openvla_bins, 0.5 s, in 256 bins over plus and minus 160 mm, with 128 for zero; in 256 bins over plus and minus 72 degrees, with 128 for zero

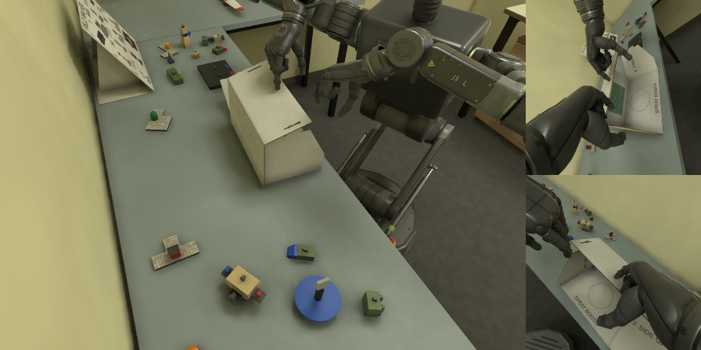R 73 -261 914, 20 79 59, -72 52 -45, 57, tips 15 -2 124, 15 96 126, 6 44 74, -10 40 66, -22 39 60. L 161 -167 819, -24 72 65, 78 54 -31, 33, tips 15 -13 124, 15 -80 125, 6 -44 74, -10 -40 66, -21 -39 60. Base. Camera 714, 0 -67 -74

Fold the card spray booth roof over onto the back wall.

128 128 128 128 128 128 152 128 128 128 127 128 127 128 128 128 128 128 128 128 128 128 111 110 120 148 112 103 89 128 128 128 128 128 128 128 128 128 128 128 128 128 128 128 128 128 128
